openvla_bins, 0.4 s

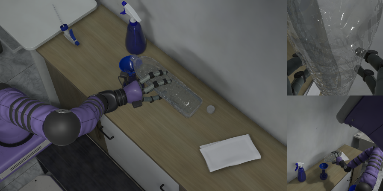R 71 -42 1686, 92 -29 26, 11 -45 -89, 77, tips 19 -49 147, 18 44 147, -18 44 147, -18 -50 147. Camera 1552, -6 -57 -82

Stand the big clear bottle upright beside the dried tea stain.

130 128 127 154 104 142 126 128 128 128 128 128 128 128 128 128 128 128 128
